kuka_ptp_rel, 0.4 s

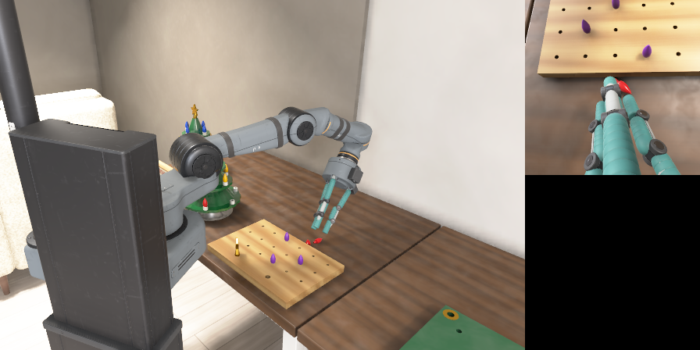R joints 11 29 75 39 -70 136 75, 409 -303 57, -69 17 -71, -14 92 36, 26. Torso joints 733. Base. Camera -592 -503 664, 85 32 -41, 36 -93 1

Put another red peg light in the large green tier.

PTP_REL {A1 -0.04, A2 0.04, A3 1.45, A4 -0.98, A5 0.51, A6 -0.81, A7 0.72}
